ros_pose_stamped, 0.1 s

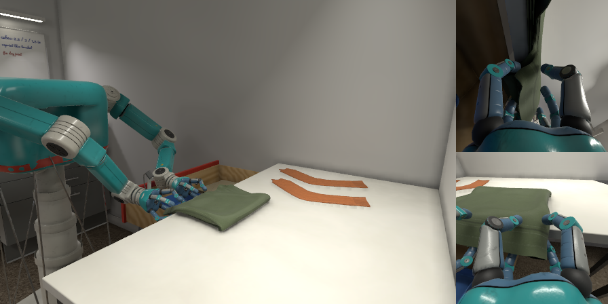R 564 -8 805, 99 -7 -9, -12 -70 -70, 46, tips 0 -29 123, 30 0 123, 0 30 123, -32 0 124. L 591 116 807, 94 -32 -9, 29 65 70, 46, tips 0 28 124, 32 0 123, 0 -31 123, -31 0 123. Base. Camera 1026 -749 1177, -35 91 -21, 93 36 2
right_pose: {position: {x: 0.5643, y: -0.0083, z: 0.8049}, orientation: {x: -0.672, y: 0.306, z: -0.633, w: 0.233}}
right_gripper: {position: 0.0461}
right_thumb: {thumb_x: 0.0000, thumb_y: -0.0293, thumb_z: 0.1234}
right_index: {index_x: 0.0300, index_y: 0.0000, index_z: 0.1235}
right_middle: {middle_x: 0.0000, middle_y: 0.0302, middle_z: 0.1233}
right_ring: {ring_x: -0.0321, ring_y: 0.0000, ring_z: 0.1238}
left_pose: {position: {x: 0.5905, y: 0.1164, z: 0.8073}, orientation: {x: 0.388, y: 0.627, z: 0.149, w: 0.659}}
left_gripper: {position: 0.0457}
left_thumb: {thumb_x: 0.0000, thumb_y: 0.0277, thumb_z: 0.1236}
left_index: {index_x: 0.0323, index_y: 0.0000, index_z: 0.1235}
left_middle: {middle_x: 0.0000, middle_y: -0.0313, middle_z: 0.1234}
left_ring: {ring_x: -0.0306, ring_y: 0.0000, ring_z: 0.1230}
base: {forward: 0.0000, left: 0.0000, turn_left: 0.000}

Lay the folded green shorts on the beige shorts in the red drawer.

right_pose: {position: {x: 0.5636, y: -0.0079, z: 0.8062}, orientation: {x: -0.672, y: 0.306, z: -0.633, w: 0.233}}
right_gripper: {position: 0.0364}
right_thumb: {thumb_x: 0.0000, thumb_y: -0.0233, thumb_z: 0.1234}
right_index: {index_x: 0.0240, index_y: 0.0000, index_z: 0.1235}
right_middle: {middle_x: 0.0000, middle_y: 0.0252, middle_z: 0.1233}
right_ring: {ring_x: -0.0256, ring_y: 0.0000, ring_z: 0.1238}
left_pose: {position: {x: 0.5892, y: 0.1162, z: 0.8084}, orientation: {x: 0.388, y: 0.627, z: 0.149, w: 0.659}}
left_gripper: {position: 0.0363}
left_thumb: {thumb_x: 0.0000, thumb_y: 0.0230, thumb_z: 0.1236}
left_index: {index_x: 0.0263, index_y: 0.0000, index_z: 0.1235}
left_middle: {middle_x: 0.0000, middle_y: -0.0254, middle_z: 0.1234}
left_ring: {ring_x: -0.0256, ring_y: 0.0000, ring_z: 0.1230}
